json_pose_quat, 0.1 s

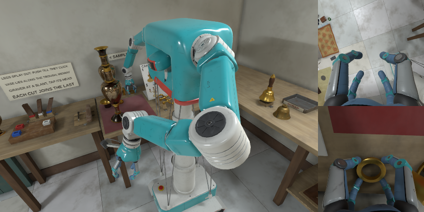R 146 -728 13, -3 0 -100, 73 -68 -2, 64, tips 0 -38 123, 39 0 123, 0 39 123, -39 0 123. L 393 283 204, 34 -1 -94, 42 -90 16, 56, tips 0 35 123, 34 0 123, 0 -34 123, -34 0 123. Base. Camera 391 737 735, -27 -80 -53, -92 37 -9
{"right": {"position": [0.146, -0.728, 0.013], "rotation": [0.006, -0.917, -0.398, 0.012], "gripper": 0.064, "thumb": [0.000, -0.038, 0.123], "index": [0.039, 0.000, 0.123], "middle": [0.000, 0.039, 0.123], "ring": [-0.039, 0.000, 0.123]}, "left": {"position": [0.393, 0.283, 0.204], "rotation": [0.043, 0.959, 0.224, 0.167], "gripper": 0.056, "thumb": [0.000, 0.035, 0.123], "index": [0.034, 0.000, 0.123], "middle": [0.000, -0.034, 0.123], "ring": [-0.034, 0.000, 0.123]}, "base": [0.000, 0.000, 0.000]}

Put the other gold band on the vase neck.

{"right": {"gripper": 0.044, "thumb": [0.000, -0.012, 0.113], "index": [0.002, 0.000, 0.107], "middle": [0.000, 0.002, 0.107], "ring": [-0.002, 0.000, 0.107]}}
